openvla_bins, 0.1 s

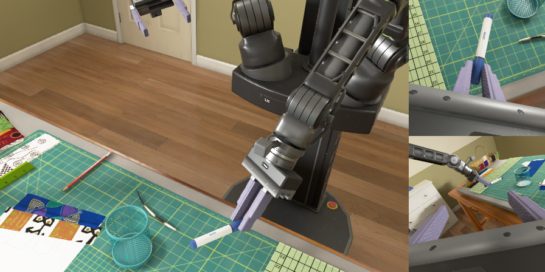R -102 -301 1020, 39 73 -56, -92 36 -17, 110. L 75 170 766, -44 85 29, -47 -49 73, 19. Camera 683, 0 -78 -62

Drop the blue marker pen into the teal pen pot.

128 128 128 128 128 128 255 120 119 120 112 150 136 1
